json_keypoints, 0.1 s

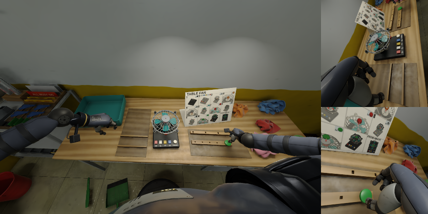R 323 -554 109, 0 1 -100, 72 -70 -1, 20, tips 15 23 124, 15 71 126, 6 43 74, -10 40 66, -22 39 59. L 450 200 290, 0 0 -100, -36 93 0, 26, tips 15 -19 125, 15 -75 125, 6 -43 74, -10 -40 66, -22 -39 59. Camera 125 -16 823, 62 -13 -77, -21 -98 0
{"right": {"points": [323.0, -556.0, 228.8, 308.5, -540.5, 109.0, 336.9, -568.1, 108.6], "thumb": [15.1, 22.7, 123.9], "index": [15.2, 71.2, 125.7], "middle": [6.3, 43.4, 74.3], "ring": [-9.8, 40.1, 66.1], "little": [-21.6, 38.9, 59.4]}, "left": {"points": [450.0, 199.9, 410.2, 441.9, 221.1, 290.2, 458.5, 178.5, 290.3], "thumb": [14.9, -18.5, 124.6], "index": [14.9, -75.0, 125.2], "middle": [6.4, -43.4, 74.5], "ring": [-9.8, -40.0, 66.0], "little": [-21.5, -38.9, 59.3]}}

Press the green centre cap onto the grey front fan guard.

{"right": {"points": [316.0, -573.2, 203.6, 301.9, -558.7, 83.7, 330.0, -586.3, 83.5], "thumb": [15.0, 22.8, 123.9], "index": [14.8, 70.1, 125.2], "middle": [6.1, 43.3, 73.8], "little": [-21.2, 39.0, 59.1]}, "left": {"points": [449.9, 199.7, 410.2, 441.9, 220.8, 290.2, 458.4, 178.4, 290.2], "thumb": [15.0, -18.6, 124.6], "index": [15.7, -75.5, 124.7], "middle": [6.3, -43.5, 73.8], "ring": [-9.9, -40.0, 66.1], "little": [-21.3, -39.0, 59.4]}}
